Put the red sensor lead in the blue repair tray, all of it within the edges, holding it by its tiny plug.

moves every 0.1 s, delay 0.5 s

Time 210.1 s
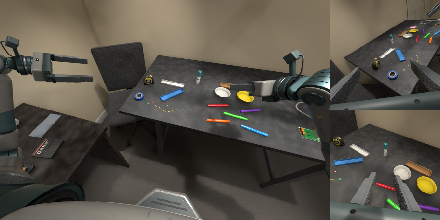C549 R579587360484561578598506516035e645604271 L417576376580537548548509413128e362610283

R439528512495512500500e449464551
R440529512495510500500e448464545
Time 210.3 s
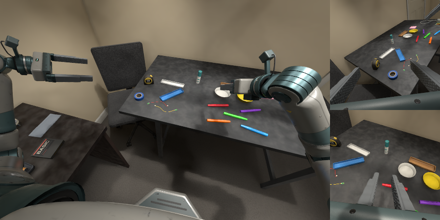C549 R569590362492564576600506506032e637602284 L417576376580537548548509413128e362610283

R440530512495509500500e445464541
R440532512496507500500e444465536
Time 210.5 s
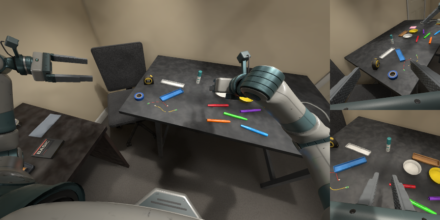C549 R558594365500567574600505496032e630596296 L417576376580537548548509413128e362610283

R441533512497506499500e444465532
R441535512497504499500e442464528
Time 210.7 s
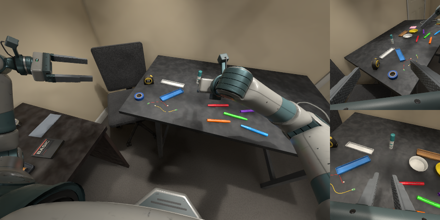C549 R548599367506570572599504488032e622590306 L417576376580537548548509413128e362610283

R447537513498503499500e445465523
R456540514e451470517
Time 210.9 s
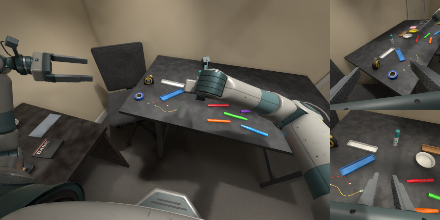C549 R538604369510571569598504482032e613584314 L417576376580537548548509413128e362610283

R467538514499501500500e463487510
R477534513e472501505
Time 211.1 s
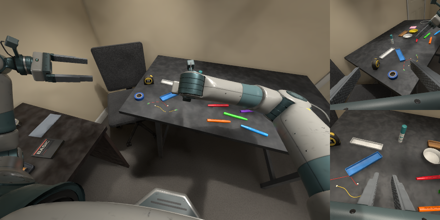C549 R528609372514573567597503477032e604579321 L417576376580537548548509413128e362610283

R486524508
R493514504
